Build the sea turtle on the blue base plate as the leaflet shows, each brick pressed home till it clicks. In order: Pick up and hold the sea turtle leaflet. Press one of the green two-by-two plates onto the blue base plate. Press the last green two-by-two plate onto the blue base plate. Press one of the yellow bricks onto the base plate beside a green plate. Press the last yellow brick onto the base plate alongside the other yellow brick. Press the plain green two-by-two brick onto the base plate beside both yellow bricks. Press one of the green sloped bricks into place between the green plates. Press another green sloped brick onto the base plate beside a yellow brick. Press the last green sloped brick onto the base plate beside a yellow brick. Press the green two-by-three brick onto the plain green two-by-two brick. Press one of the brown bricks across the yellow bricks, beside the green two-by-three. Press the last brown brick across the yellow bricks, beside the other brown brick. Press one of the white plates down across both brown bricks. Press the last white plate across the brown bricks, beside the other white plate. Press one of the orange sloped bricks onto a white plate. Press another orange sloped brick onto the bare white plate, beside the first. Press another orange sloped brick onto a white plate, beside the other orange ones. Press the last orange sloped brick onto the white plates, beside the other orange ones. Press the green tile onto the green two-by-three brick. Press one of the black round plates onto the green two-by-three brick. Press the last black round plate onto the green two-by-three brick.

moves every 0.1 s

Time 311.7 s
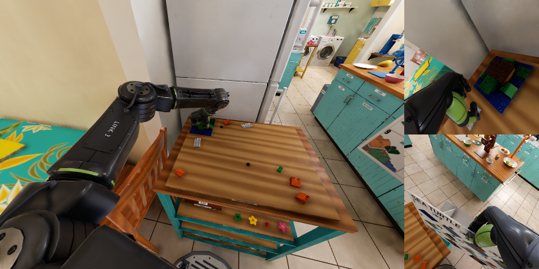C541 R658518283465591522593532517000t514540625i518553626m504553625r487551622l473551609e618518222 L495610390500600500584500446015t517474606i517431608m506457574r490460566l478461559e453544334 E524541

L494504483499481500500
Rt503520492m500498499r501498499 L494504484499481500500
L495504486500481500500
L495503487500481500500e509504500
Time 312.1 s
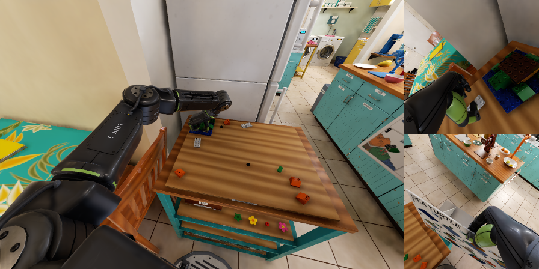C541 R658518283465591522593532517000t514540625i518553626m504553625r487551622l473551609e618518222 L494612384500600500595500468015t517474606i517431608m506457574r490460566l478461559e455547334 E524541

L495503487500482500500e508503500
L495503487500486500500
L495506486499490500500
L495508489
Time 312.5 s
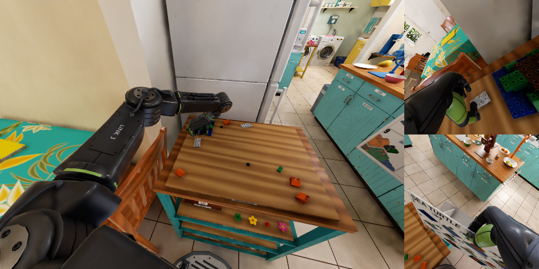C541 R658518283465591522593532517000t514540625i518553626m504553625r487551621l473551609e618518222 L492615378500600500600500493015t517474606i517431608m506457574r490460566l478461559e456548334 E524541

L496509492
L498506496500500499500
hold
hold
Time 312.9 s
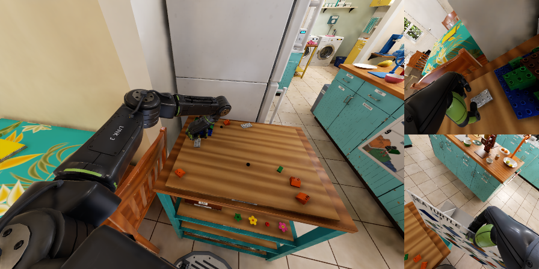C541 R658518283465591522593532517000t514540625i518553626m504553625r487551621l473551609e618518222 L491617376501600500600499495015t517474606i517431608m506457574r490460566l478461559e455549335 E524541

hold
hold
hold
L499499500
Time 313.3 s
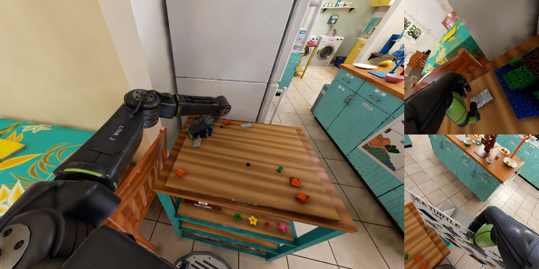C541 R658518283465591522593532517000t514540625i518553626m504553625r487551621l473551609e618518222 L491617376501600499600499495015t517474606i517431608m506457574r490460566l478461559e454549335 E524541

hold
hold
hold
L498503501
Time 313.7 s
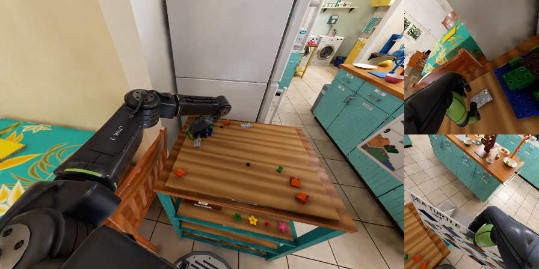C541 R658518283465591522593532517000t514540625i518553626m504553625r487551621l473551609e618518222 L491617376501600499600499494015t517474606i517431608m506457574r490460566l478461559e455549335 E524541

L498508503501500501500
L499512503
L499514502
L498513501
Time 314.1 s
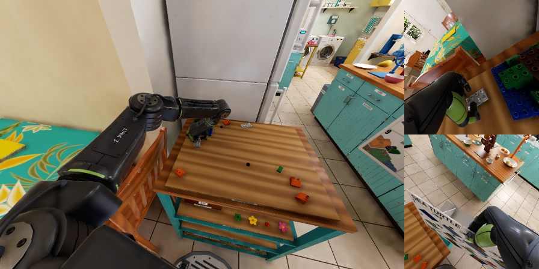C541 R658518283465591522593532517000t514540625i518553626m504553625r487551621l473551609e618518222 L491622377500600500600500494015t517474606i517431608m506457574r490460566l478461559e456553335 E524541

L498510500
L499506499
L499503499
hold
